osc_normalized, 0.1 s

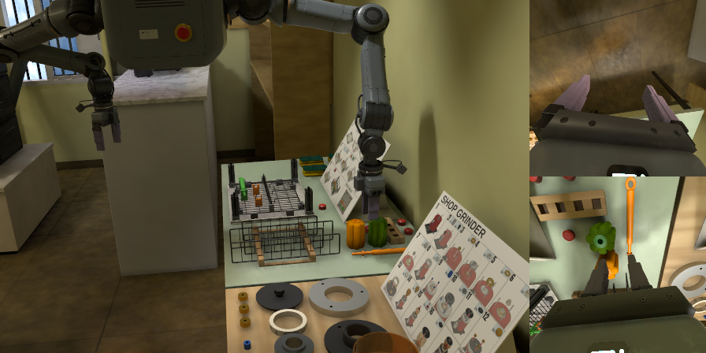R -154 -563 122, 0 0 -100, -98 -21 0, 36. L 251 310 251, 0 0 -100, 96 -28 0, 94. Base. Camera -1530 -301 742, 94 3 -34, 1 -100 -4

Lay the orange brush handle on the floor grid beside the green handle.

[-0.062, -0.088, -0.042, -0.001, 0.001, -0.066, 0.23, 0.000, 0.000, 0.000, 0.000, 0.000, 0.000, -1.00, 0.000, 0.000, 0.000]
